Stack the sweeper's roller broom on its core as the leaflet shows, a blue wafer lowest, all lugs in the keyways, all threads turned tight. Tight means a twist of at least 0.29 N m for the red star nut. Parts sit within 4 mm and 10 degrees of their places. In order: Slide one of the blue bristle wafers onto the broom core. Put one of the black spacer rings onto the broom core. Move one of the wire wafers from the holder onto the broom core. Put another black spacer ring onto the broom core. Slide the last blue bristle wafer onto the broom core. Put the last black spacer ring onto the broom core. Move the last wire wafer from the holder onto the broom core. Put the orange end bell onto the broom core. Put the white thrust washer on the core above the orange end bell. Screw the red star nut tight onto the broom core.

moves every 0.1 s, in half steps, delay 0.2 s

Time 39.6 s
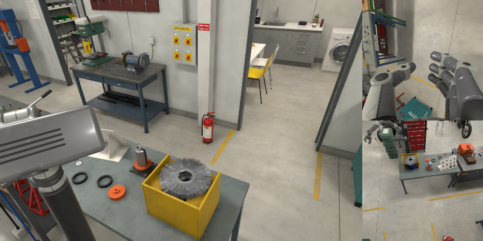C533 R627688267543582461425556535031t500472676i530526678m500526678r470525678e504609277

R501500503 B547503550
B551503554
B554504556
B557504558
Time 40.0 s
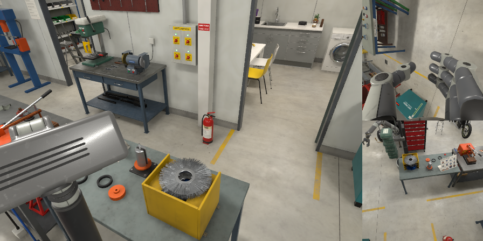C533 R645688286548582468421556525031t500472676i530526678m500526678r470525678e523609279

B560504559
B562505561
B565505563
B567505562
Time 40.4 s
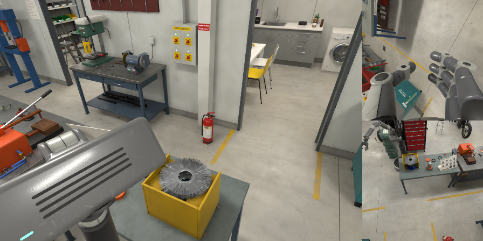C533 R664688312553582477418556510031t500472676i530526678m500526678r470525678e545609285

B569505564
B570505565
R499500502 B571505566
B572506567
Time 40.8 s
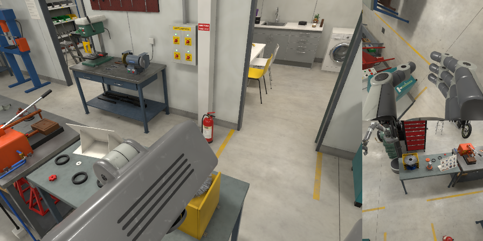C533 R680688346556582488417556493031t500472676i530526678m500526678r470525678e569609295

B573506567
B573505566
B573505566
B573506568
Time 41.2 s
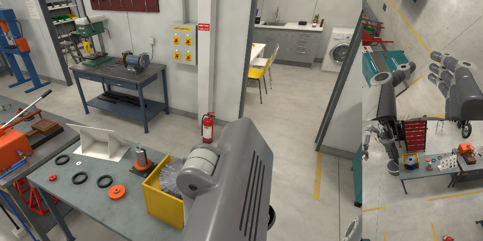C533 R689688386558582500421556475031t500472676i530526678m500526678r470525678e592609312

B572506567
B570505564
B569505563
B568505563
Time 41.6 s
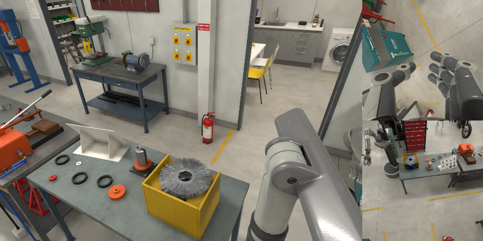C533 R689688431556582514429556457031t500472676i530526678m500526678r470525678e611609333

B567505561
B564504558
B562504555
B559504553
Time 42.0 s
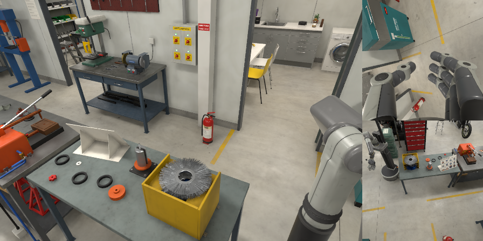C533 R682688463552582524438556445031t500472676i530526678m500526678r470525678e624609356

B556503550
R500500500 B553503546
B550503544
B546502540
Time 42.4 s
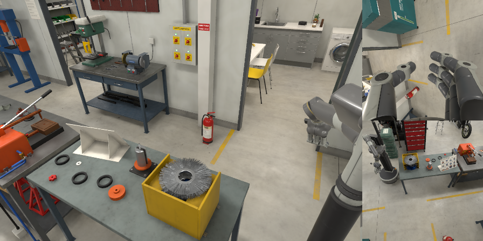C533 R668688497547582533450556434031t500472676i530526678m500526678r470525678e631609377

B542502535
R501498498 B539501533
B535501528
B531501525
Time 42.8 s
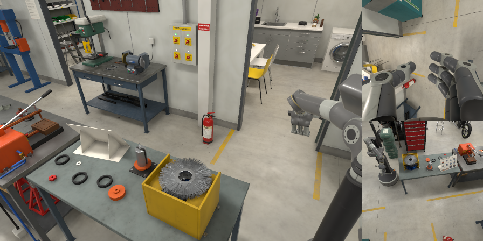C533 R656688515542582539458556428031t500472676i530526678m500526678r470525678e635609394

B526501521
R499498497 B522500516
R504498497 B517500512
B512500511
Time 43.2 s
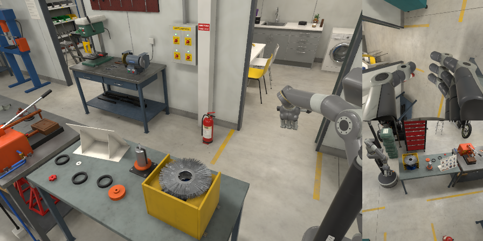C533 R647688529539582542464556425031t500472676i530526678m500526678r470525678e636609405

B508500508
hold
R498500499
hold
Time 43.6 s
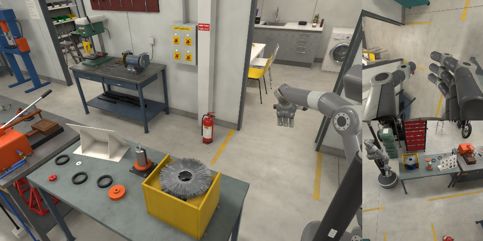C533 R645688533538582543466556424031t500472676i530526678m500526678r470525678e637609408

hold
hold
hold
hold
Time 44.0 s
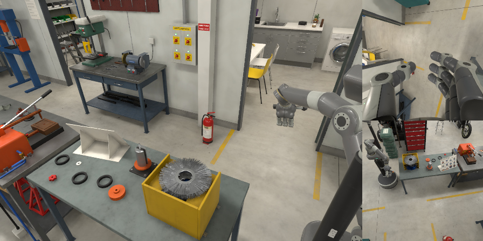C533 R645688533538582543466556424031t500472676i530526678m500526678r470525678e636609408

hold
hold
hold
B502500500
B505500501
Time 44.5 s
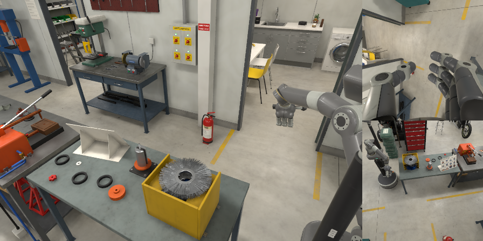C533 R645688533538582543466556424031t500472676i530526678m500526678r470525678e636609408

B509500502
B513500502
B516500502
B520500503
